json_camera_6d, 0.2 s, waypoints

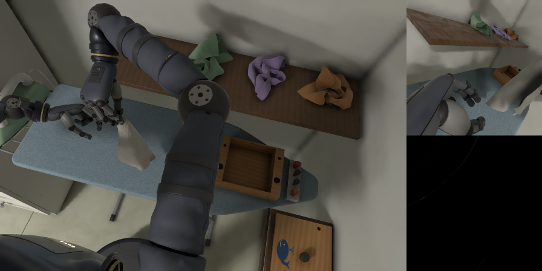R -208 -40 671, 17 68 71, -39 71 -59, 0, tips 13 42 124, 22 48 125, 6 51 128, -10 43 56, -22 42 51. L -351 -14 871, 64 72 26, -61 68 -40, 25, tips 15 -27 124, 24 -67 125, 7 -67 126, -10 -41 66, -21 -40 60. Base. Camera 1833, 7 -47 -88
{"right": {"position": [-0.208, -0.040, 0.671], "rotation": [0.906, 0.176, -0.385, -0.388, 0.710, -0.588], "gripper": 0.000, "thumb": [0.013, 0.042, 0.124], "index": [0.022, 0.048, 0.125], "middle": [0.006, 0.051, 0.128], "ring": [-0.010, 0.043, 0.056], "little": [-0.022, 0.042, 0.051]}, "left": {"position": [-0.351, -0.014, 0.871], "rotation": [0.469, -0.100, -0.878, -0.608, 0.685, -0.402], "gripper": 0.025, "thumb": [0.015, -0.027, 0.124], "index": [0.024, -0.067, 0.125], "middle": [0.007, -0.067, 0.126], "ring": [-0.010, -0.041, 0.066], "little": [-0.021, -0.040, 0.060]}, "base": [0.000, 0.000, 0.000]}

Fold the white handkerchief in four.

{"right": {"position": [-0.208, -0.040, 0.671], "rotation": [0.902, 0.185, -0.389, -0.398, 0.706, -0.586], "gripper": 0.000, "thumb": [0.018, 0.067, 0.114], "index": [0.020, 0.036, 0.120], "middle": [0.005, 0.035, 0.119], "ring": [-0.010, 0.043, 0.055], "little": [-0.021, 0.041, 0.051]}, "left": {"position": [-0.327, 0.001, 0.849], "rotation": [0.476, -0.100, -0.874, -0.609, 0.679, -0.410], "gripper": 0.025, "thumb": [0.015, -0.026, 0.124], "index": [0.024, -0.067, 0.125], "middle": [0.007, -0.067, 0.126], "ring": [-0.010, -0.040, 0.065], "little": [-0.021, -0.040, 0.059]}, "base": [0.000, 0.000, 0.001]}
